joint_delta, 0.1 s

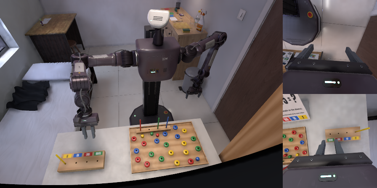R joints 130 70 -117 89 -78 4 -70, 559 -449 997, 41 -2 -91, -4 -100 0, 30. L joints 63 117 -143 130 -14 -26 74, 53 380 644, 0 0 -100, 0 100 0, 110. Torso joints 632. Base. Camera 976 -221 1697, -70 8 -71, 12 99 -1

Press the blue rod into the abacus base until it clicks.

R490487527585484489594501
